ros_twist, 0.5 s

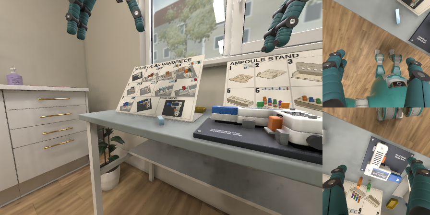R 383 -216 184, 0 0 -100, 0 100 0, 126, tips 0 -75 146, 12 74 147, -12 74 147. L 407 165 241, 0 0 -100, 0 -100 0, 126, tips 0 75 145, 12 -74 147, -12 -74 147. Base. Camera 175 13 96, 98 14 -12, 14 -99 0

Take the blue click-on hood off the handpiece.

right_twist: {linear: {x: 0.000, y: 0.000, z: 0.000}, angular: {x: 0.00, y: 0.00, z: 0.00}}
right_gripper: {position: 0.126}
right_thumb: {thumb_x: 0.000, thumb_y: 0.000, thumb_z: 0.000}
right_index: {index_x: 0.000, index_y: 0.000, index_z: 0.000}
right_middle: {middle_x: 0.000, middle_y: 0.000, middle_z: 0.000}
left_twist: {linear: {x: 0.000, y: 0.000, z: 0.000}, angular: {x: 0.00, y: 0.00, z: 0.00}}
left_gripper: {position: 0.126}
left_thumb: {thumb_x: 0.000, thumb_y: 0.000, thumb_z: 0.000}
left_index: {index_x: 0.000, index_y: 0.000, index_z: 0.000}
left_middle: {middle_x: 0.000, middle_y: 0.000, middle_z: 0.000}
cmd_vel: {linear: {x: 0.056, y: -0.133}, angular: {z: 0.246}}
